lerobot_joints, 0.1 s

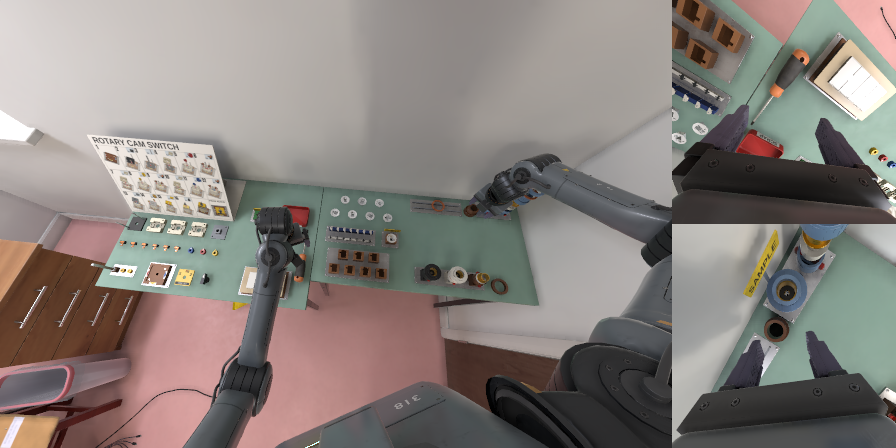R joints 51 79 -80 80 -56 -18 -16, 390 -649 83, 8 -26 -96, -96 -27 -1, 60. L joints 15 -4 -29 96 11 -111 19, 462 46 127, 0 0 -100, 0 100 0, 94. Torso joints 593. Base. Camera 215 -19 822, 37 -13 -92, -33 -94 0
{"right_j1.pos": 51.4, "right_j2.pos": 78.8, "right_j3.pos": -80.3, "right_j4.pos": 80.3, "right_j5.pos": -56.0, "right_j6.pos": -17.6, "right_j7.pos": -16.4, "right_grip.pos": 64, "left_j1.pos": 15.0, "left_j2.pos": -3.9, "left_j3.pos": -29.2, "left_j4.pos": 95.6, "left_j5.pos": 11.0, "left_j6.pos": -110.9, "left_j7.pos": 18.9, "left_grip.pos": 100, "t1.pos": 593.0, "forward.pos": 0.0, "left.pos": 0.0, "turn_left.pos": 0.0}

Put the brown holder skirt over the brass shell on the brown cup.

{"right_j1.pos": 51.8, "right_j2.pos": 72.3, "right_j3.pos": -79.2, "right_j4.pos": 71.0, "right_j5.pos": -59.4, "right_j6.pos": -19.5, "right_j7.pos": -8.5, "right_grip.pos": 64, "left_j1.pos": 14.8, "left_j2.pos": -3.9, "left_j3.pos": -29.2, "left_j4.pos": 95.7, "left_j5.pos": 11.0, "left_j6.pos": -110.9, "left_j7.pos": 18.9, "left_grip.pos": 100, "t1.pos": 593.0, "forward.pos": 0.0, "left.pos": -0.1, "turn_left.pos": 0.0}
